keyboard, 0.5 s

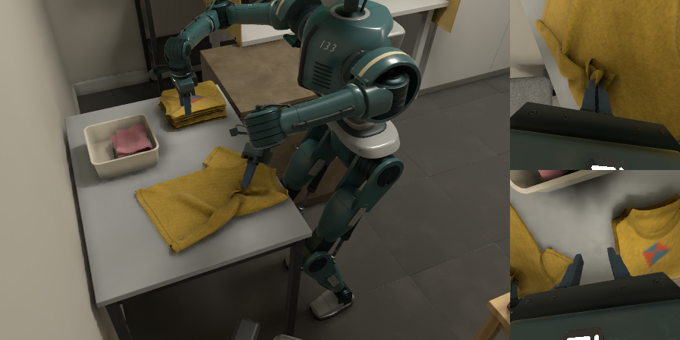R -228 860 1230, 0 100 0, -39 0 92, 46. L -29 950 966, -33 77 -55, 31 64 71, 3. Base. Camera 988, 0 68 73, 100 0 0

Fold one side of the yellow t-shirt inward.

L> d10 r2 w4 e1 z21
